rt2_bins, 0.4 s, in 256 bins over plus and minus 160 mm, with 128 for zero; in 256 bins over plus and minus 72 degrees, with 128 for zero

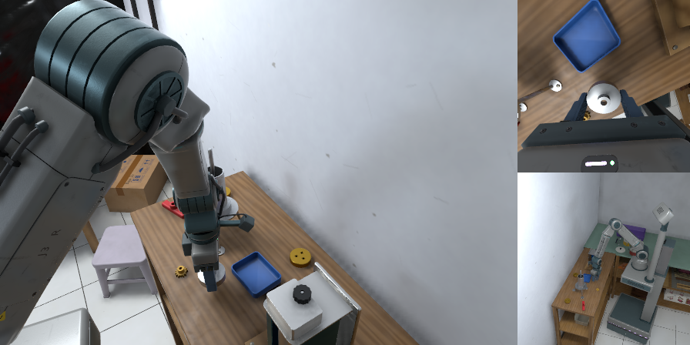R 397 274 60, 0 0 -100, -26 -97 0, 59. Camera 335 -227 676, 28 76 -58, 93 -36 -4

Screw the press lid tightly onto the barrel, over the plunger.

0 138 150 208 128 129 166 142
